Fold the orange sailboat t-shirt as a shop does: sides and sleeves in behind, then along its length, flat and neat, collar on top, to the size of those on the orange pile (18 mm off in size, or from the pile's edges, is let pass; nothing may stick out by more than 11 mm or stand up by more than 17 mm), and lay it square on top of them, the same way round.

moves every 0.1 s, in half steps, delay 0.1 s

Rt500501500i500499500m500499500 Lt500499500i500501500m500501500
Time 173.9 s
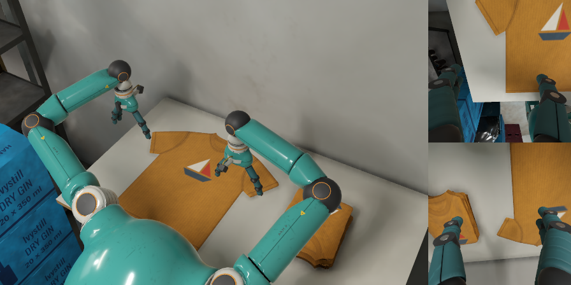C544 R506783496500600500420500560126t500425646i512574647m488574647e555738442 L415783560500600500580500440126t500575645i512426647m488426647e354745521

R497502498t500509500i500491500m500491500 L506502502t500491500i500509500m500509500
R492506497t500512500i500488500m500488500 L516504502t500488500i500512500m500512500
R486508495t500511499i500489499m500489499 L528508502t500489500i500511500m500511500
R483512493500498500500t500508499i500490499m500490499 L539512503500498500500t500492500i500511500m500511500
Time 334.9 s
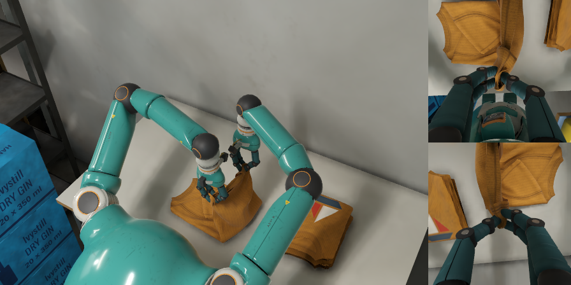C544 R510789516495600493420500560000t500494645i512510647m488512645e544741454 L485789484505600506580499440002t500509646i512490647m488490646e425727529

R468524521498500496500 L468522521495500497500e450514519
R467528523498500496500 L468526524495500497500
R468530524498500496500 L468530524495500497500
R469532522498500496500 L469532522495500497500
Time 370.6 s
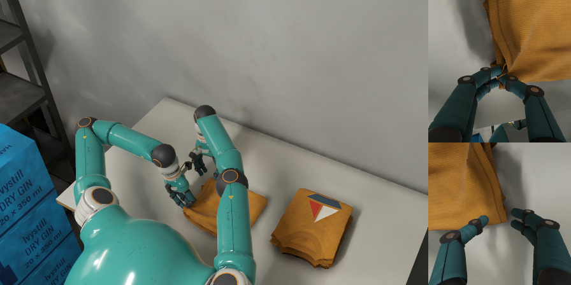C544 R480818537501599483420511560038t500472645i512527646m488527646e499764474 L461821504521598498579482441000t500507645i512496646m488495646e384770542

hold
hold
R499504502 L500498500
R499508502 L500496500
R496514502 L500492500
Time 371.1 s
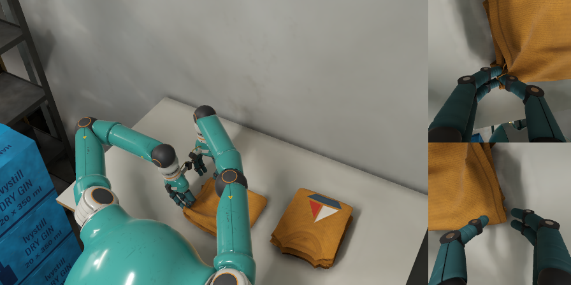C544 R480819537501599483420511560038t500472645i512527646m488527646e499764474 L461820504521598498579482441000t500507645i512496646m488495646e384769542

R496518502 L501490498
R496520502498498499500 L501490498499500502500
R497520500 L501490498
R496518499498500499500 L500492500
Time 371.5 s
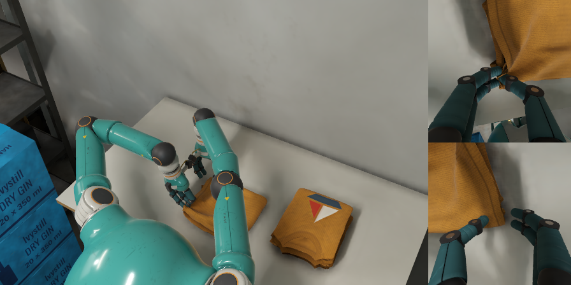C544 R480823537501598483420511559038t500472645i512527646m488527646e496766474 L461819504520598498579482441000t500507645i512496646m488495646e384769542

R497516500 L500494500
R497512500500500497500 L500496500
R497510500501498496500 L500496500502500501500
R496510499505498493500 L501498498
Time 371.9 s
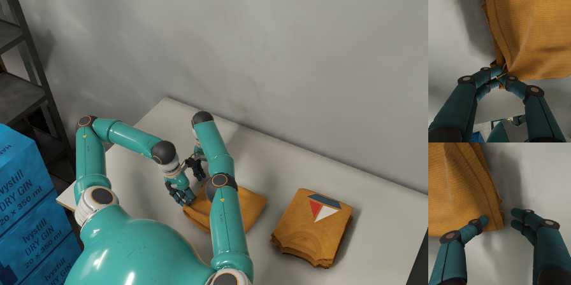C544 R479826537503598482420513559038t500472645i512527646m488527646e492769474 L461817504520598498579483441000t500507645i512496646m488495646e385768542

R495510497506498492500
R498506496505500493500e534490497
R495506497506500495500 L500498500
R495504497505500496500 L500498500
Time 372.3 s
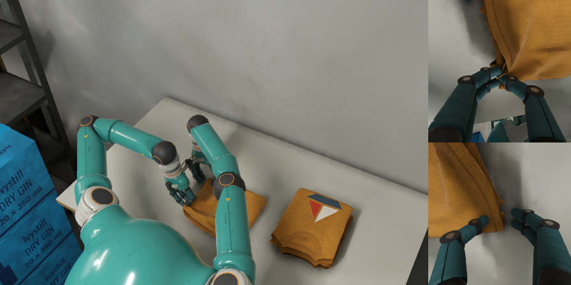C544 R478828537509599487420515559038t500472645i512527646m488527646e499767475 L462817504520598498579483441000t500507645i512496646m488495646e386768542

R498502496502500497500
hold
R500500500
hold
hold
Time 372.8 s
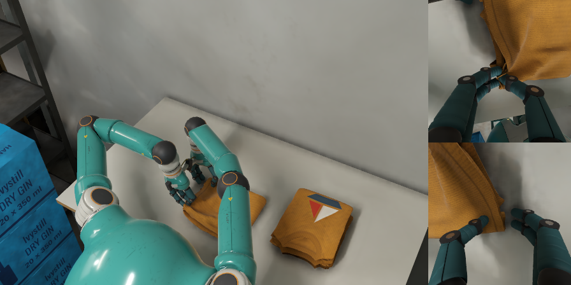C544 R478828536510599488421515559038t500472645i512527646m488527646e501767475 L462817504520598498579483441000t500507645i512496646m488495646e386768542

hold
R500502500
R500504500t500499501
R500506500
R500506500
R501506498
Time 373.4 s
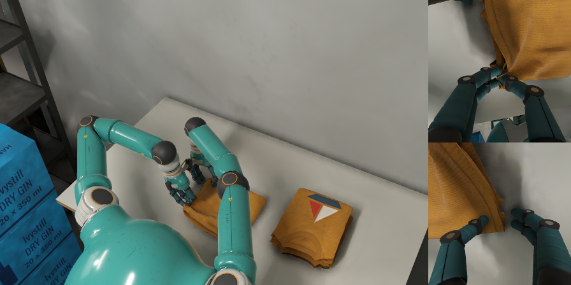C544 R478828536510599488421515559038t500472646i512527646m488527646e500767475 L462817504520598498579483441000t500507645i512496646m488495646e386768542

Rm500500501
R501504498
Rm500500501
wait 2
R501506498500496500500t500500499m500501501
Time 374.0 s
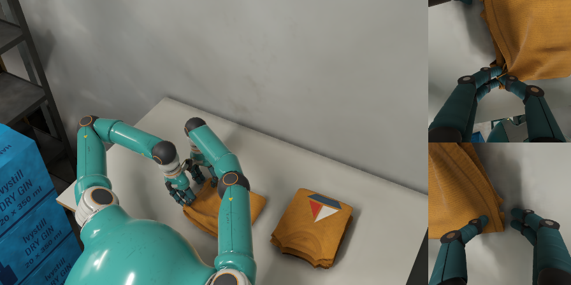C544 R478828536510599488421515559038t500472646i512527646m488527646e501767475 L462817504520598498579483441000t500507645i512496646m488495646e386768542

R500506497500490500500
R499506494498482499500
R496506492498476499500
R497506490498472499500
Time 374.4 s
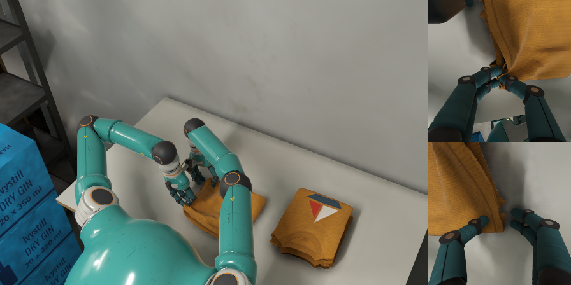C544 R478828536511599490415515551037t500472645i512527646m488525646e502767474 L462817504520598498579483441000t500507645i512496646m488495646e386768542

R497506490498472499500
R496506492498472499500t500499501m500504502
R496506492498470499500
R497506493498472499500m500506502
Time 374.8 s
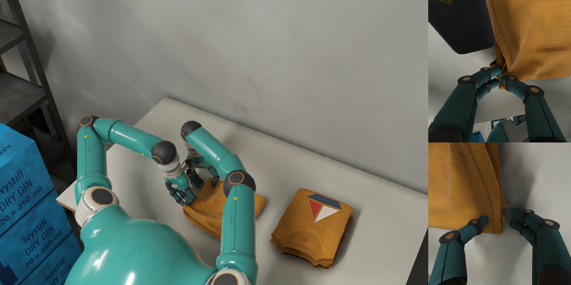C544 R477828534515599493406516530037t500471645i512527646m488524646e506766474 L462817504520598498579483441000t500507645i512496646m488495646e386768542

R497508493497478500500
R497508493497486500500m500507501
hold
Rm500508502
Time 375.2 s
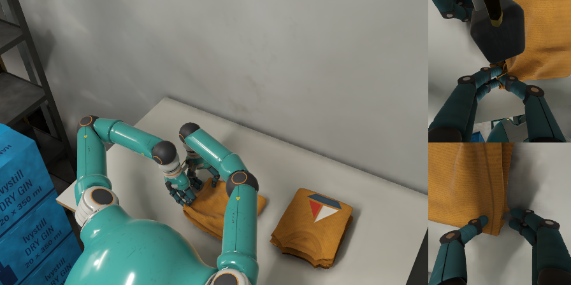C544 R477829534515599494403516520037t500471646i512527646m488524646e507766474 L462817504520598498579483441000t500507645i512496646m488495646e386768542

Rt500501500m500509502
Ri500500501
R498506499m500510502
hold
Rm500510502
Ri500501500
R501508498t500506500i500495500m500498501
R504506498498500499500m500496501
R505506496498500496500t500506500i500495500
R507506497t500506500i500494500m500495500
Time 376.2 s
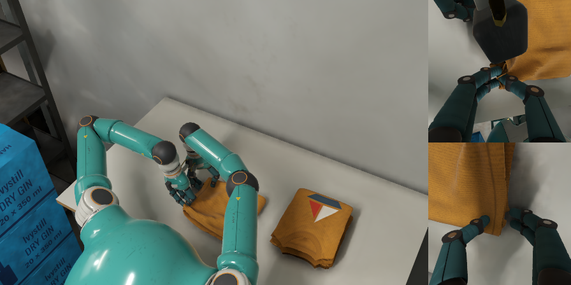C544 R477828534515599494403516520032t500475646i512524647m488525646e507766474 L462817504520598498579483441000t500507645i512496646m488495646e386768542

R508506499498500496500t500506500i500494500m500495500
R508504499498500496500t500506500i500494500m500495500
R507504497499500494500t500506499i500494499m500496500
R506506499497500493500t500506499i500494499m500496500
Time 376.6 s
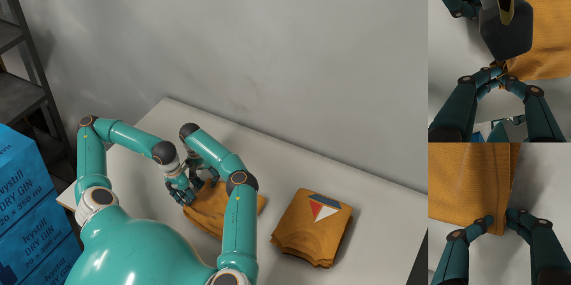C544 R478828533518598493404520520019t500482646i512518647m488518646e507766474 L462817504520598498579483441000t500507645i512496646m488495646e386768542

R506506499497500490500t500506499i500494499m500495500
R506504499497500490500t500505500i500494500
R507504500497500490500t500505500m500496500
R506504499499500492500t500505500i500495500m500496500
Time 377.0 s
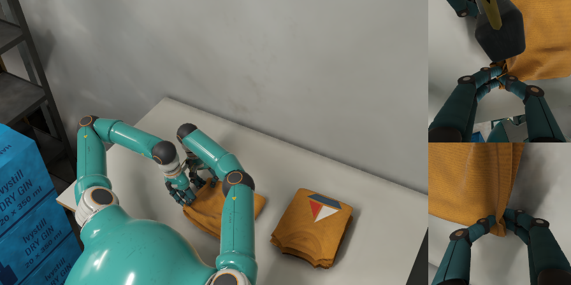C544 R479829533524597491405525519010t500486645i512513647m488514646e504766474 L462817504520598498579483441000t500507645i512496646m488495646e386768542

R504506498500500493500t500505500i500494499m500496500
Rt500505500i500493499m500495500
Rt500500499i500493499m500495500
R503506500t500500499i500493499m500494499
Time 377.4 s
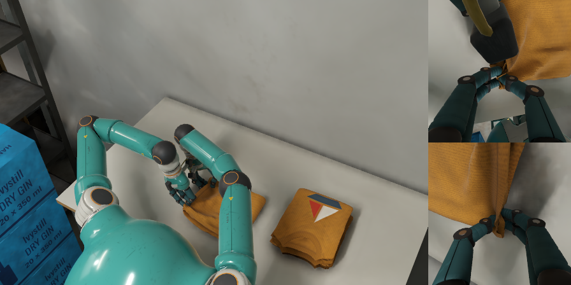C544 R480829533529595491406530519004t500490646i512510647m488511647e502766474 L462817504520598498579483441000t500507645i512496646m488495646e386768542

Ri500493499m500493499
Rt500501500i500493499
Ri500493499m500494500
R504506501m500493499
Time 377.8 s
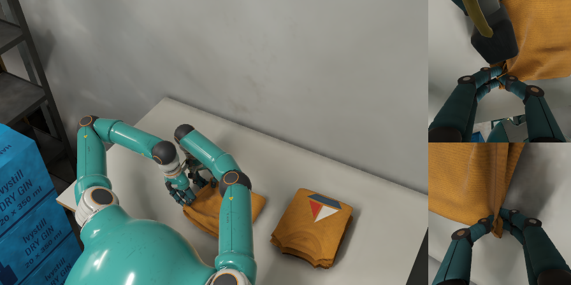C544 R480829533529595491406530519003t500487646i512506648m488507647e502766474 L462817504520598498579483441000t500507645i512496646m488495646e386768542

Rt500503499i500496498m500497499
Rt500515494i500487494m500489495
Rt500526487i500479489m500481490
Rt500533480i500474484m500475485
Rt500531481
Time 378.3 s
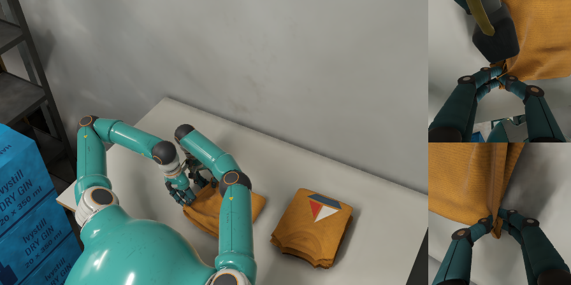C544 R481829533529595491407530519000t500488646i512503647m488505647e502766474 L462817504520598498579483441000t500507645i512496646m488495646e386768542

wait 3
R502504501499502502500
R503502502498502503500
R505496503495504504500m500476486 L500498500498500499500
R505490503494508505500
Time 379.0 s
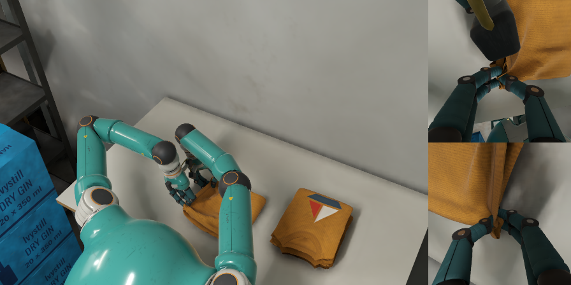C544 R481828533527596489406529520000t500489645i512502647m488505647e501766475 L462817504520598498579483441000t500507645i512496646m488495646e386768542

R505484503494508505500 L501496498498500499500
R506482502495510507500 L503494500
R507478500494510505500 L503494500498500499500
R507476500493510507500 L502494497
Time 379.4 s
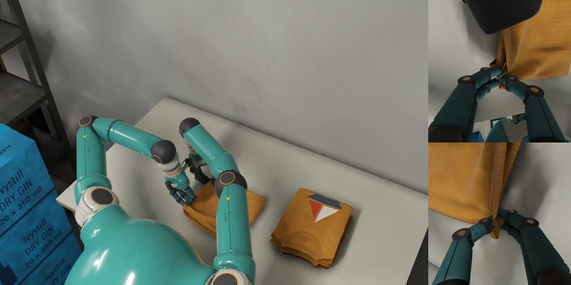C544 R482825533522596483407526525000t500489645i512502647m488504647e498766475 L462816503521598497579482441000t500507645i512496646m488495646e385768542

R504476501495508507500 L502492497500500497500
R507476500498508503500 L504490498
R510472497499508502500 L504490498
R508472496498506503500 L505488496
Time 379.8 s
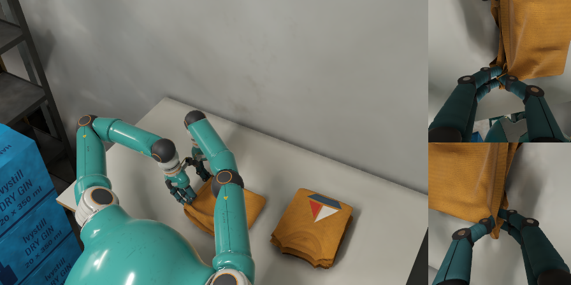C544 R483819533517596479407523530000t500489645i512502647m488504647e497764474 L463814503522598497579480441000t500507645i512496646m488495646e386767542

R511470495498506503500 L506484495498498499500
R512470494499508502500 L506482495
R512468494499508502500 L508484496500500497500
R510472493499506502500 L509484494e509490501
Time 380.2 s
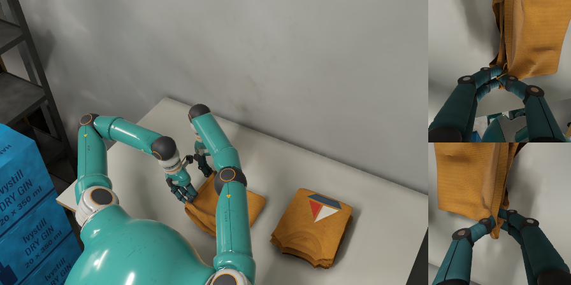C544 R485814532514596477408522534000t500489645i512502647m488504647e499761474 L464811502522597496579480442000t500507645i512496646m488495646e387766542

R508478496499504502500 L506486495e509490501
R507484497499504502500 L504490498e504492501
hold
R501498498 L500500500
